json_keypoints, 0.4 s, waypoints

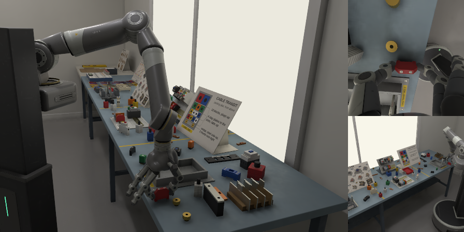R 66 -520 33, 0 0 -100, -73 68 0, 49, tips 0 -37 175, 30 115 165, 0 35 177, -30 115 165. Base. Camera -795 -907 608, 89 36 -29, 38 -92 3
{"arm": {"points": [65.4, -519.6, 153.2, 90.9, -543.4, 33.4, 40.4, -496.7, 33.1], "thumb": [0.0, -37.0, 175.2], "index": [30.3, 115.0, 164.8], "middle": [0.0, 35.1, 177.5], "ring": [-30.3, 114.5, 164.9]}, "base": [0.0, 0.0, 0.000]}

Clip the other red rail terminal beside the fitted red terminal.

{"arm": {"points": [65.4, -519.7, 155.1, 85.5, -538.6, 35.2, 45.8, -501.8, 34.9], "thumb": [0.0, -10.9, 167.2], "index": [30.3, 102.0, 173.4], "middle": [0.0, -4.7, 162.5], "ring": [-30.3, 101.9, 173.4]}}
